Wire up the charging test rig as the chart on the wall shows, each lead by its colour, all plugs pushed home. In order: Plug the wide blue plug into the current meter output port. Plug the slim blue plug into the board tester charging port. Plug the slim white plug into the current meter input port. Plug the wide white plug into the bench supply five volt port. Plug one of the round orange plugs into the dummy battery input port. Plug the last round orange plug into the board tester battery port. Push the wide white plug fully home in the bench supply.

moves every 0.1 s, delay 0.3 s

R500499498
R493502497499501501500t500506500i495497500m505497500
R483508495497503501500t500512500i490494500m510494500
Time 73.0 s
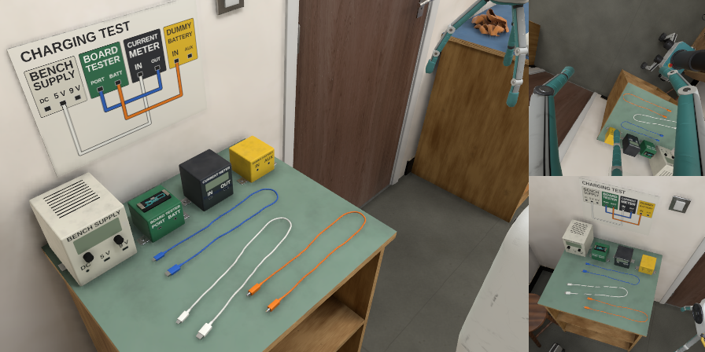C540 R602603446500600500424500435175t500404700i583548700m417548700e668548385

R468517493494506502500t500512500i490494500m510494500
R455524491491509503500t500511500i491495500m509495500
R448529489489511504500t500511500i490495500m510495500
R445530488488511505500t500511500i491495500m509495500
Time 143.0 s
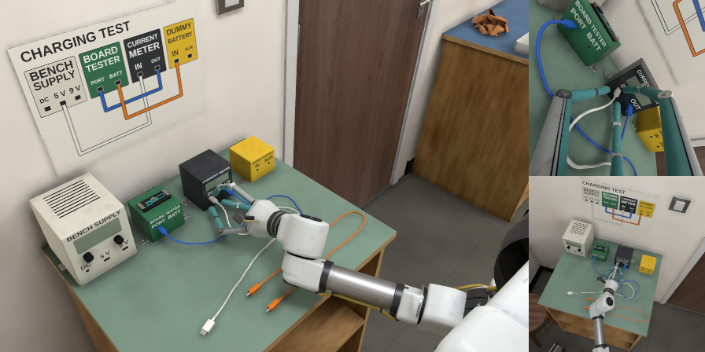C540 R468690451431530566553459574031t500478699i518510700m481511699e595673357

R517481483501492499500e542487521
R517477480501486498500
R517478476501481497500
R513484474501479497500
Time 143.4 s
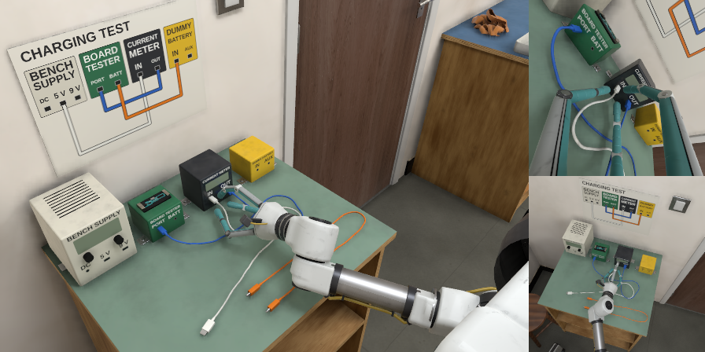C540 R473687447430530565551458575030t500479699i518510700m481511700e600673355

R509490474501478497500
R505495475501478496500
R504497476501477496500
R503498476501477496500
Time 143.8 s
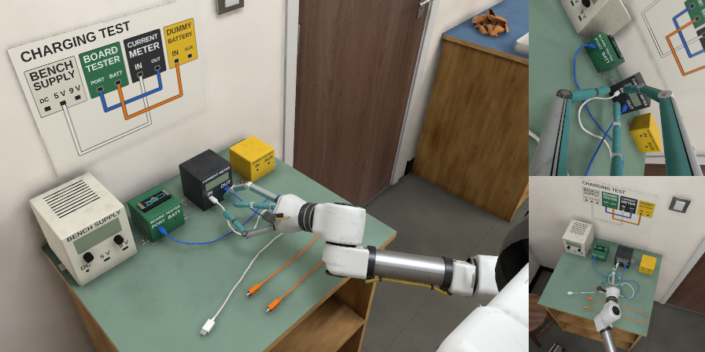C540 R478680438418531548532456584030t500479699i518510700m481511700e619663370

R503498476501477497500
R503498477501478497500
R503499477501478497500
R503499477501478496500
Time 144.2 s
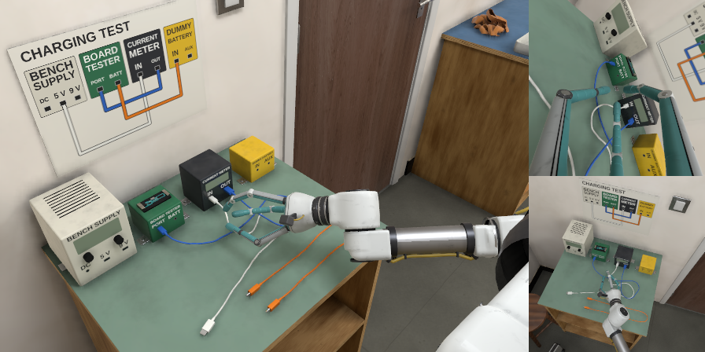C540 R478680428409534525506453588030t500479699i518510700m481511700e630648385

R502499478501478496500
R502498478501478496500
R502498478501478496500
R502498478501478496500e477454530
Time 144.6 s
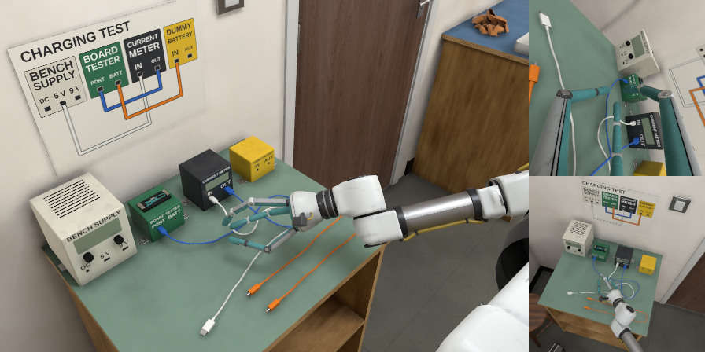C540 R479680418407538501481452586030t500479699i518510700m481511700e632630399

R502499477502478496500e474462525
R501500475501477496500e472469521
R500499476501477496500
R500499476501477496500
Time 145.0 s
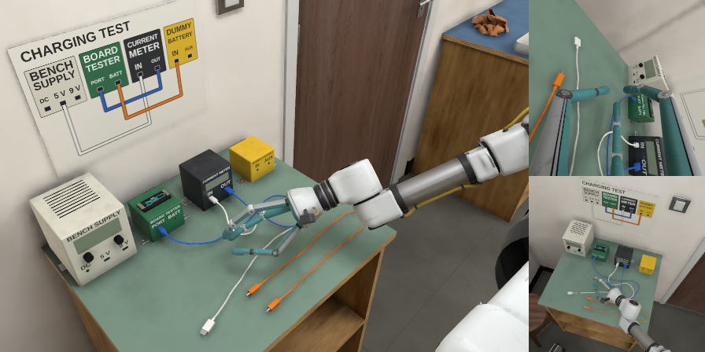C540 R480680409412541478458452577030t500479699i518510700m481511700e626612412

R500499476502477496500
R499499475502478496500
R499499475501478496500
R498499475501478496500
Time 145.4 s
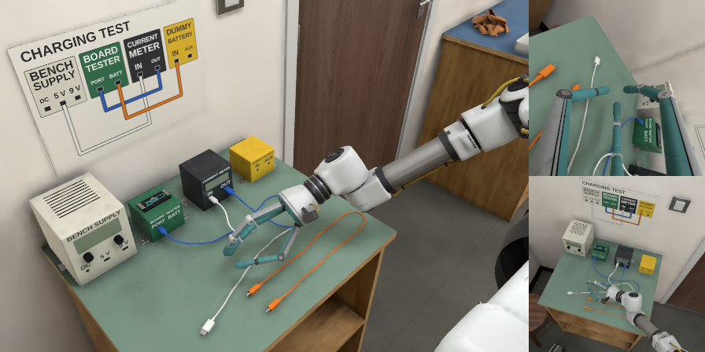C540 R481680399423545455437453561030t500479699i518510700m481511700e616602418

R496501474501478496500
R490509471502479496500
R483518469502481497500
R480524473501487498500
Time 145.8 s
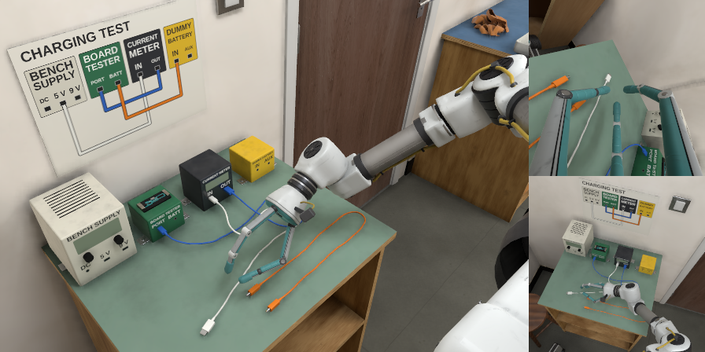C540 R482680390440549437421455541030t500479699i518510700m481511700e604598422

R480523480
R487516488
R493508494
hold
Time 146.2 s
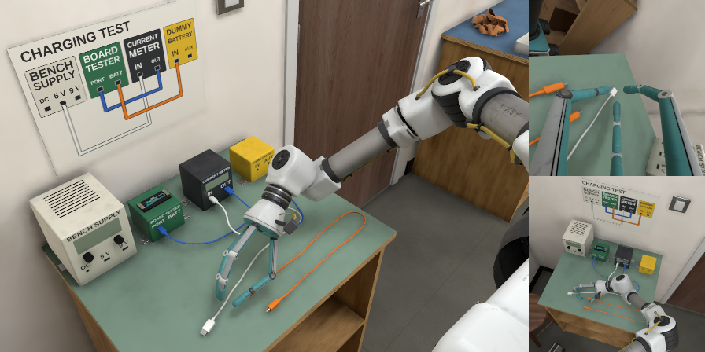C540 R477687379455552427413457523030t500479699i518510700m481511700e587599423

hold
hold
hold
R494503495501498500500
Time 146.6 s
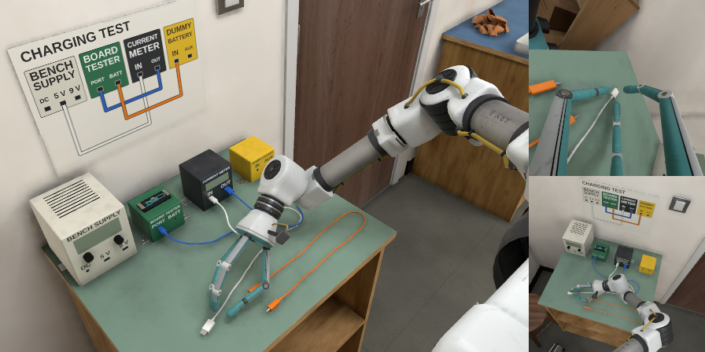C540 R475691377456552427412457523030t500479699i518510700m481511700e582602422

R489507491501496500500
R486509488501494500500
R487508489500495499500
R492507492
R496507494500499500500
hold
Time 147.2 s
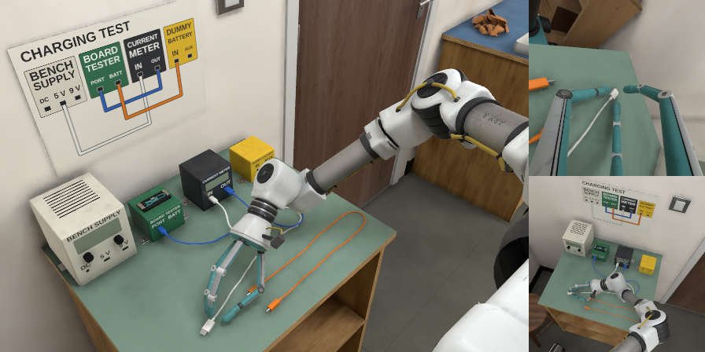C540 R472693375459552425412457519030t500479699i518510700m481511700e577604421

hold
hold
R499501499t500504500i495497500m504497500
R499502499
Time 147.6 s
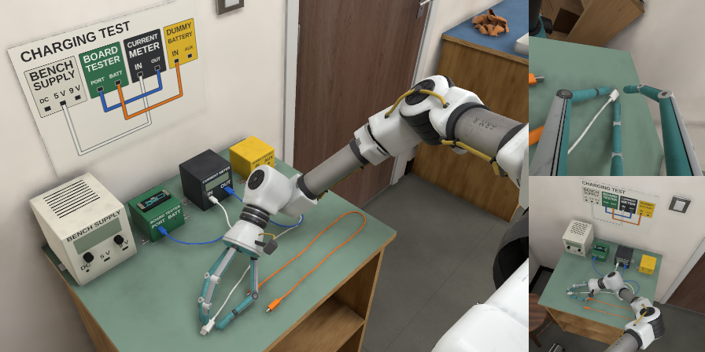C540 R470695373461552424411457517029t500479699i518510700m482511699e573606420

Rt500504500i495497500m504497500
Rt500504501i497498500m503497500
Rt500502500i496498499m503497499
hold
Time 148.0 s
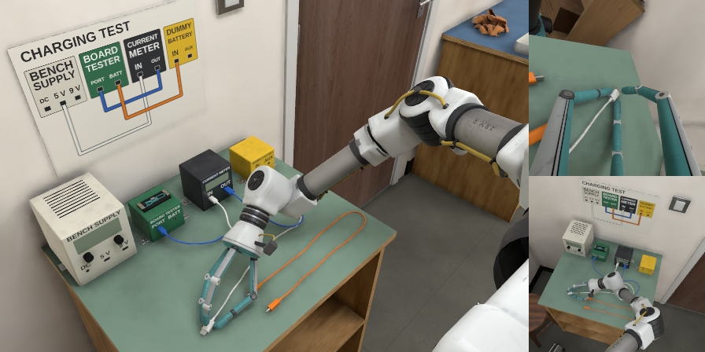C540 R470696373461552424411457517020t500484699i514508700m486509699e573606420

Rt500503499i496498499m505496499
hold
hold
hold
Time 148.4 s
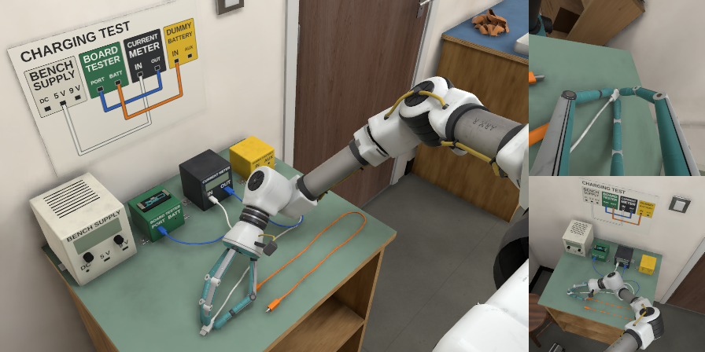C540 R470696373461552424411457517015t500486699i510506699m487508699e573607419

R500500499
hold
R500490499
R499478499501502500500t500502500m502495499
R498472502501508500500t500502499i501500500
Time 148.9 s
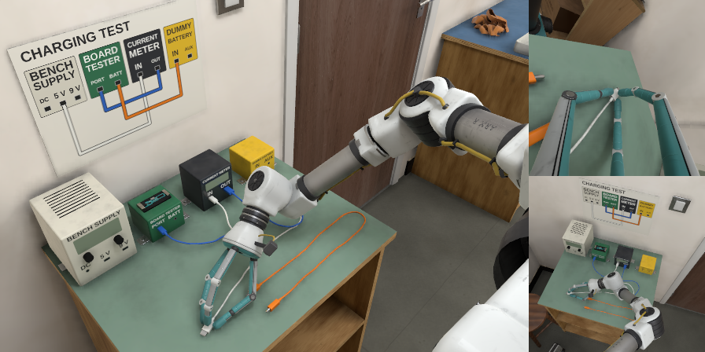C540 R470696373461552424411457517012t500486699i508504699m488509700e573607419

R497474505500514500500t500502499i501501500m501496499
R497482508500519500500t500501499
R496489508499521500500t500502499m503497498
R495494508500522500500t500503499i499499500
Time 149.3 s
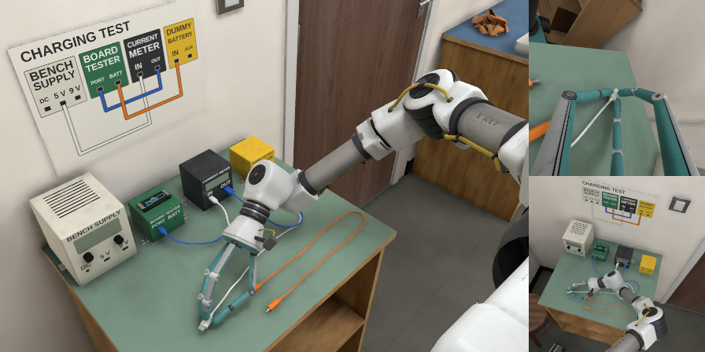C540 R470691373458553426412457519013t500486700i508504699m488508700e576603421

R495495508500522501500
R495495508500522501500
R495495508500521500500
R494496508500521500500m503496499
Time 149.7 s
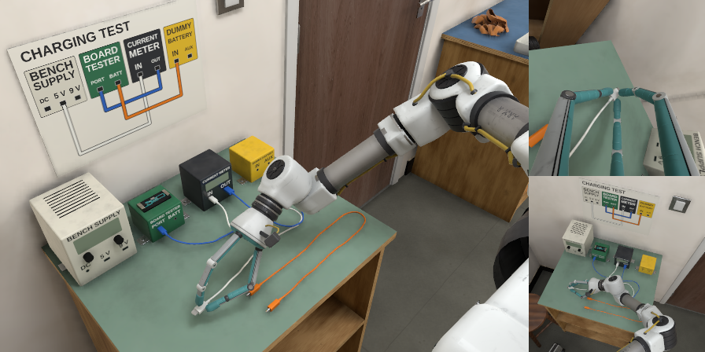C540 R467686377442553438419458540013t500485699i509505699m488508699e587601422

R493495507500521500500
R494496507500522500500
R495495507501522501500
R503497510501521501500
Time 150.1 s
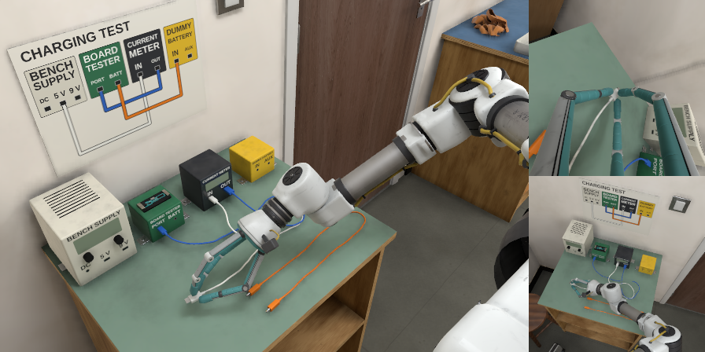C540 R464685382427553456432457560012t500485699i508504699m488508699e596604422

R513497513500518501500
R530500517500509500500
R545503519500500500500
R554505520500494500500
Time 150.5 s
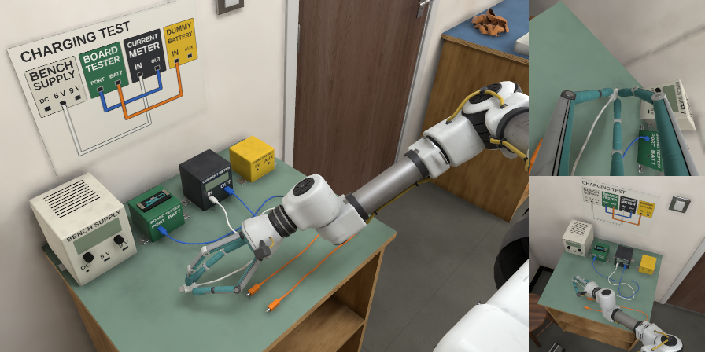C540 R462684387418553476451457576012t500485699i508504699m488508699e603610419

R558505518500492500500
R558505518500491500500
R556505517500490500500
R548505516500491500500
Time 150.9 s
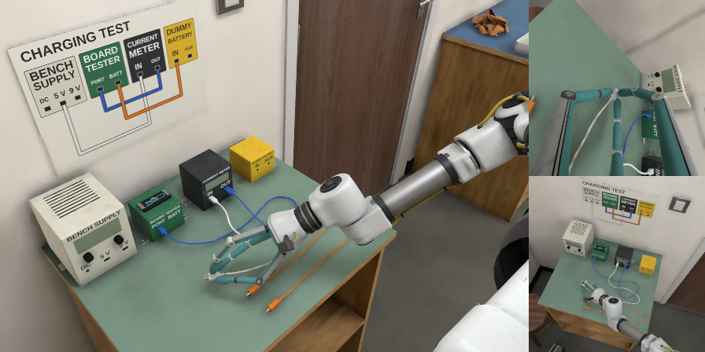C540 R476685394417553481455457578012t500485699i508504699m488508699e618609416

R537503512500493500500
R523502507500496500500
R511500502
hold
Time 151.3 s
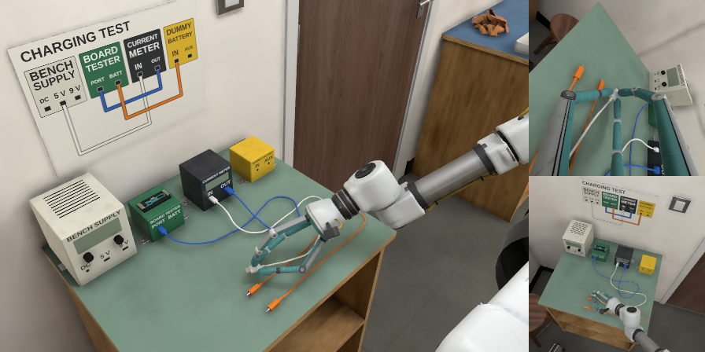C540 R496687401420552472447457573012t500485699i508504699m488508699e632603412

hold
Rm502495499
hold
hold
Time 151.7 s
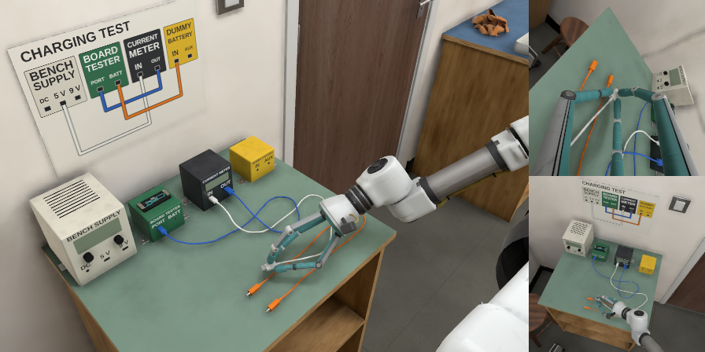C540 R502688403421552469444457571012t500485699i508504699m488508699e635602411

hold
hold
R499498499
hold
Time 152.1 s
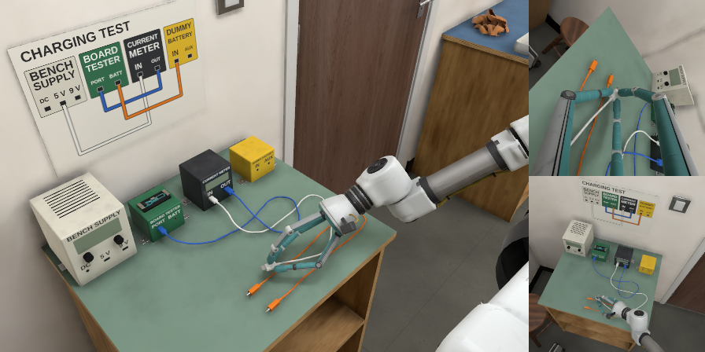C540 R502688403421552469444457571013t500485699i508504699m487507700e635602411

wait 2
R495500494500498500500m504497499
R489502489500495500500
R482505483500492500500
R479507480500491499500
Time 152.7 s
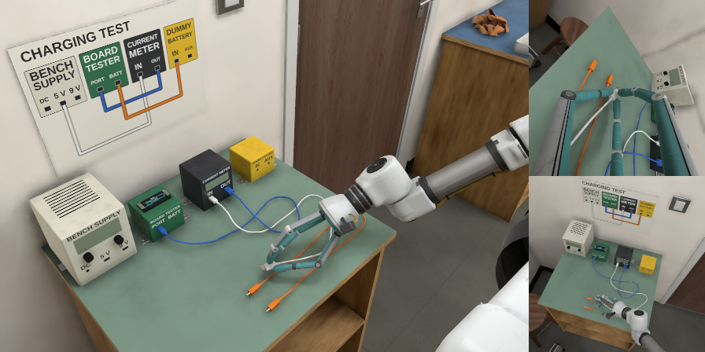C540 R502688403421552469444457571013t500485699i508504699m487507700e635602411

R482509483500493499500
R488509488500495500500
R495509493
R498506497
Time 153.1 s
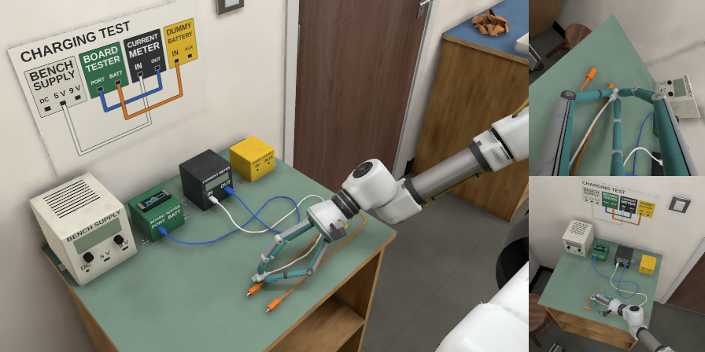C540 R496690397424552462438457566012t500485699i508504699m488508700e628603414

R499503499
hold
hold
hold
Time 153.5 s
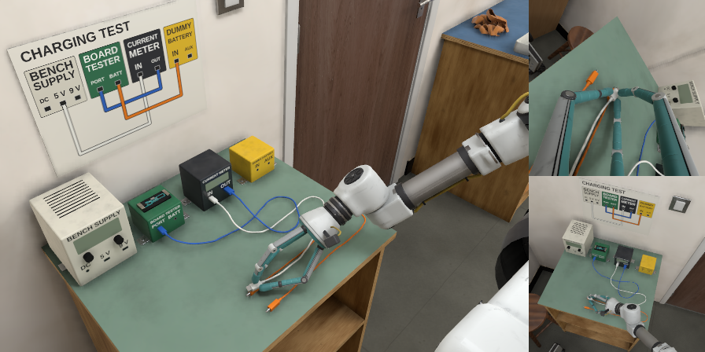C540 R494693394425552459436457564012t500485699i508504699m488508700e624606415

Rt500502500m502497499
Rt500501500m501499500
Rt500499500m499500500
Rt500499500i501501500m499501500
Rt500498500i502501500m498501500
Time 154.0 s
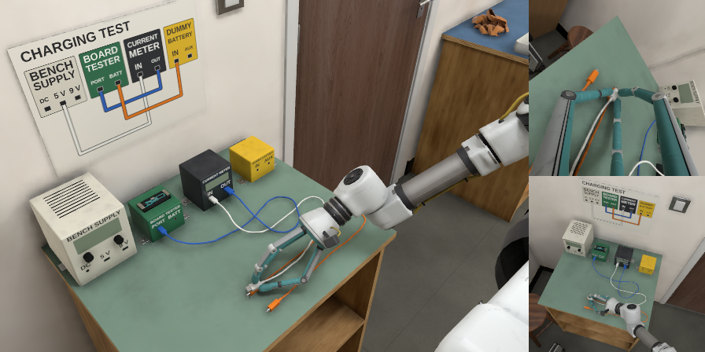C540 R494693395425552459436457564013t500485699i508504699m488508700e624606415

Rt500497500i503502500m498501500
Rt500494500i507504501m495503500
Rt500496500i508505501m496502500
Rm497501499
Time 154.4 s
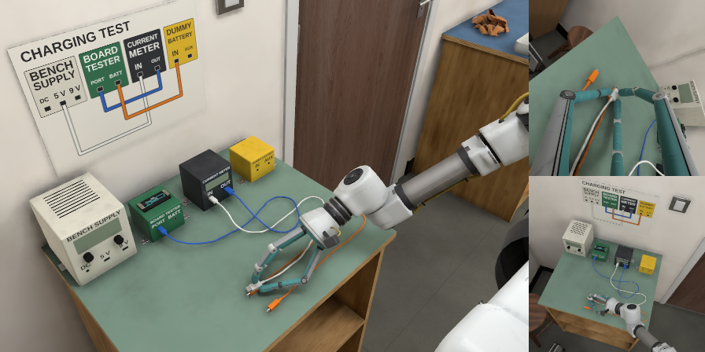C540 R494693395425552459436457564016t500483699i509505699m486509700e624606415

Ri503502500
hold
R503499499499501502500i501500500
R506500501498502504500m500499500
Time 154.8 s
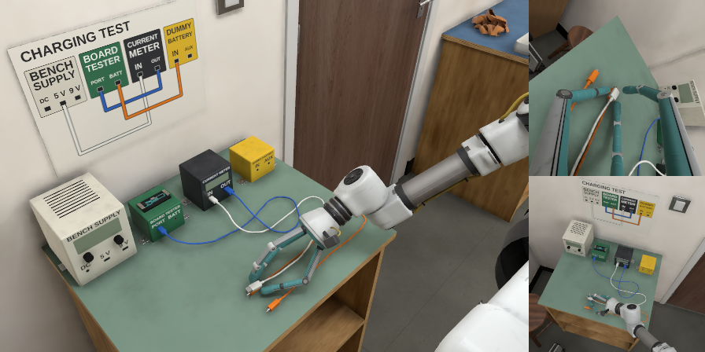C540 R494693395425552459436457564029t500479699i517510699m482511699e624606415

R509501502497503506500
R509500503497503507500
R507500502
hold
hold
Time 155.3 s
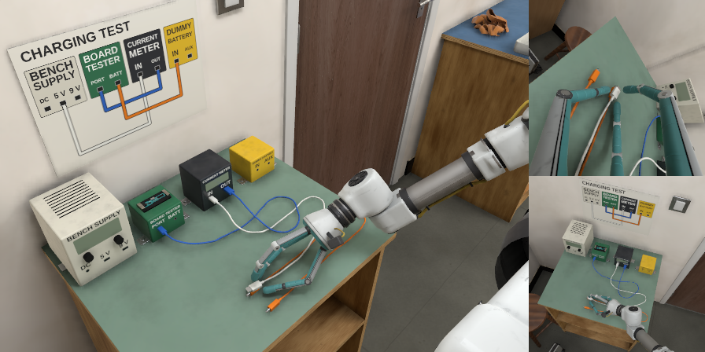C540 R495693395422548460439457566029t500479699i518510699m482511699e627609413

hold
R499502499500495500500t500503500i498499500m502499500
R499504500500490500500t500508500i493496500m507496500
R499505502500486500500t500512500i490494500m510494500
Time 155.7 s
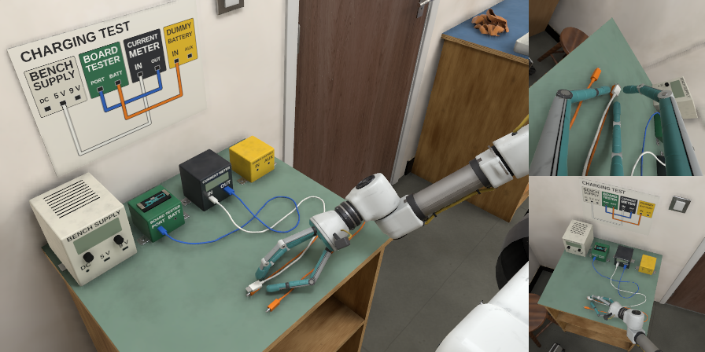C540 R497693396420544460442455568029t500479699i518510699m482510699e629611411

R499503503500486500500t500502499i497499499m502499499
R500501502500490500500t500504498i494497498m505497498
Rt500503500i498499500m503498500
Rt500503500i497498500m503498500
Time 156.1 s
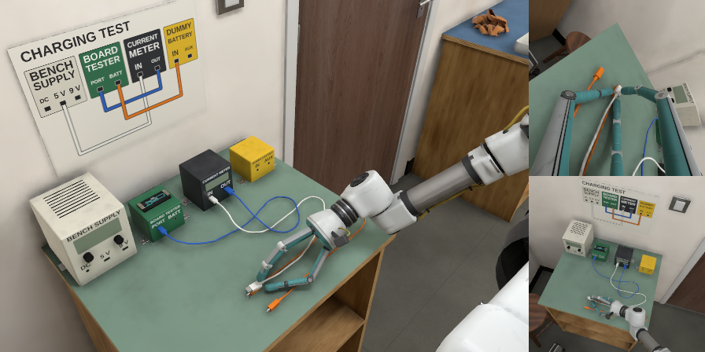C540 R497695396424544453436455562014t500487700i512506700m488507699e625611413

Rt500502500i497498500m502499500
Rt500500501i500500501m500500501
Rt500501500i498499500m502499500
Rt500503499i496498499m504498499
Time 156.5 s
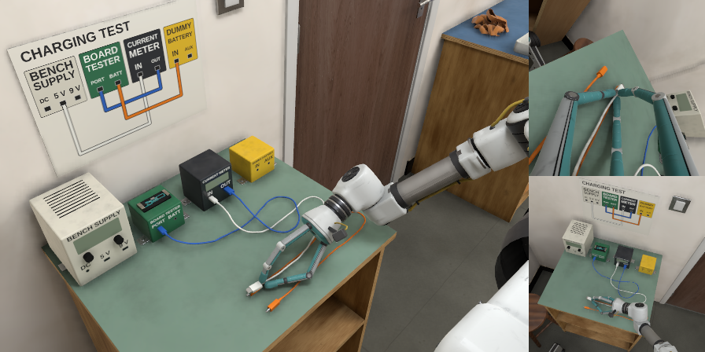C540 R497695397428544446430455556005t500491699i508504699m492504699e620611415

Rt500504499m505497498
hold
R500498498
R500492498500501500500i496498498
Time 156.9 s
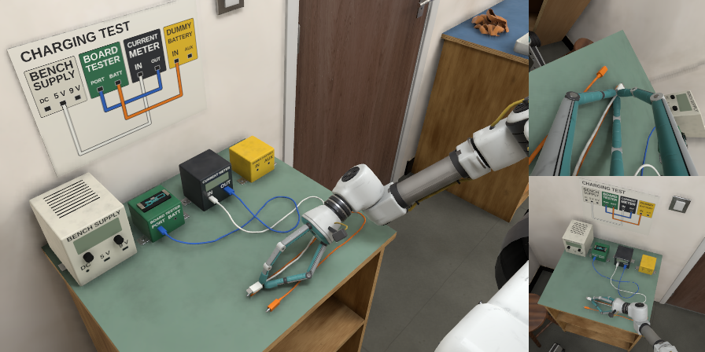C540 R497695397428544446430455556003t500492699i506503699m493504699e620611415

R500485498500502500500
R498473498501505500500i497498499m504498499
R494466496501508498500
R486468494502513496500i497498499
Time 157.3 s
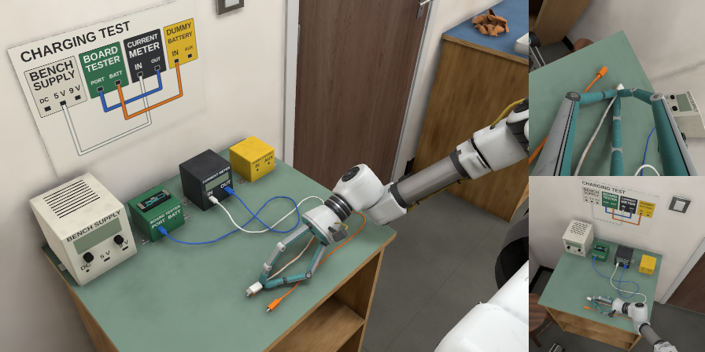C540 R497695396428544446431455556002t500492699i506503699m493504699e621611415

R478476492504516493500
R472487490505518492500t500502499i498499499m503498499
R469493490505519492500t500501500i499499500m502499500
R467498489504520493500
